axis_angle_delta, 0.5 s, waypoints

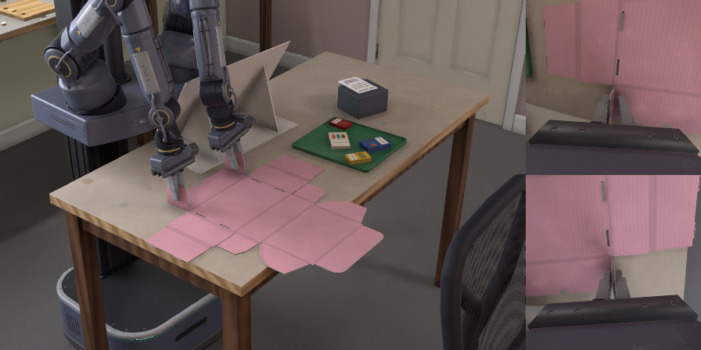R 428 -182 842, 14 0 -99, 7 -100 0, 8. L 421 43 842, 12 22 -97, 7 -98 -21, 16. Base. Camera 1762 -1329 1897, -58 64 -50, 74 67 0

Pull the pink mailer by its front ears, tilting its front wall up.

right position: 0.0 0.0 0.0; rotation: 0.86 0.16 0.49 0.2; gripper: 0.0
left position: 0.0 0.0 0.0; rotation: -0.91 0.18 -0.37 0.1; gripper: 0.0
base: 0.0 0.0 0.0
